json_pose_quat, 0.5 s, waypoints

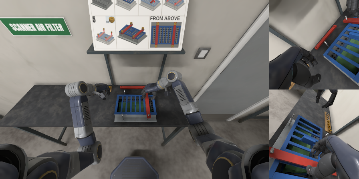R 515 -98 131, -3 3 -100, 22 98 2, 36, tips 15 21 124, 21 72 125, 4 72 125, -13 72 122, -27 75 109. L 501 193 172, 6 -3 -100, -94 35 -7, 26, tips 15 -27 124, 21 -67 125, 4 -68 125, -12 -68 122, -27 -70 109. Base. Head 0 49. Camera 112 0 685, 66 0 -75, 0 -100 0
{"right": {"position": [0.515, -0.098, 0.131], "rotation": [0.017, -0.109, -0.994, -0.014], "gripper": 0.036, "thumb": [0.015, 0.021, 0.124], "index": [0.021, 0.072, 0.125], "middle": [0.004, 0.072, 0.125], "ring": [-0.013, 0.072, 0.122], "little": [-0.027, 0.075, 0.109]}, "left": {"position": [0.501, 0.193, 0.172], "rotation": [0.018, -0.570, 0.821, -0.028], "gripper": 0.026, "thumb": [0.015, -0.027, 0.124], "index": [0.021, -0.067, 0.125], "middle": [0.004, -0.068, 0.125], "ring": [-0.012, -0.068, 0.122], "little": [-0.027, -0.070, 0.109]}, "base": [0.000, 0.000, 0.000], "head": [0.001, 0.850]}

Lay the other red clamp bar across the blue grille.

{"right": {"position": [0.529, -0.107, 0.146], "rotation": [0.012, -0.381, -0.924, -0.020], "thumb": [0.015, 0.020, 0.124], "index": [0.021, 0.073, 0.125]}, "left": {"position": [0.501, 0.194, 0.172]}}
